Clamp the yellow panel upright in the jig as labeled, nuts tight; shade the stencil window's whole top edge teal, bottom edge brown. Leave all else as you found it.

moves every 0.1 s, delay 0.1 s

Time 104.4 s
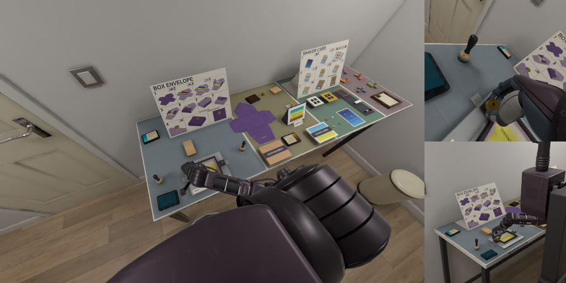C557 R470672308500600500446500584019t511523604i520555605m505555605r492533551l482533546e548629270 E471557

R500500500500456499500t501494500i500505500m500505500r500500501l500500501e532481548
R501500500500440499500t502494500m500505500r500500502l500500501
R501501500500438499500t502496500m499502500r500500503l500500501
R499501499499438500500t502499500r500500502l500500501
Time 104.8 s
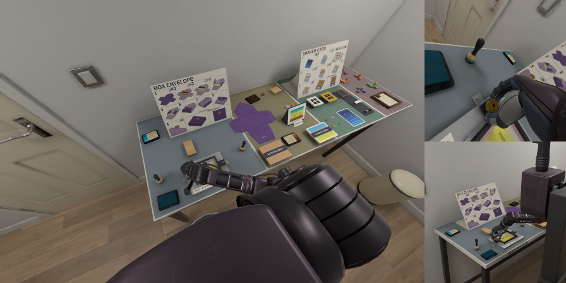C557 R470672308500600500421500561030t511518604i520560605m506561605r492533553l482533548e554624281 E471557

R498500499499438500500t501505500i500495500m500495500r500501502l500500502
R500499501499440500500
R501499502499441500500i500495500m500495500e474470543
R500499502499440500500t500504500i500496500m500495500
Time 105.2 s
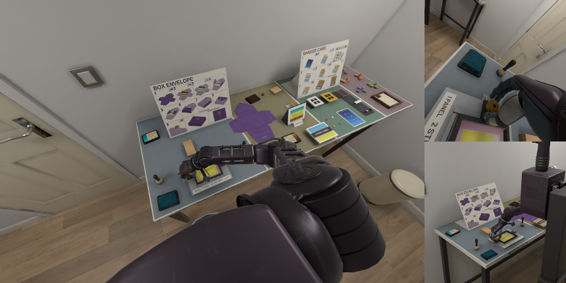C557 R470672307501600501401501484025t513520604i520557605m505559605r492534555l482533549e555608306 E471557

R498499499499448501500i500499500m500499500
R498499498499470501500t500501501
Rt501511497i499493498m500494498r500500499l501500499
Rt502524491i498487496m499488495r500500497l501500498
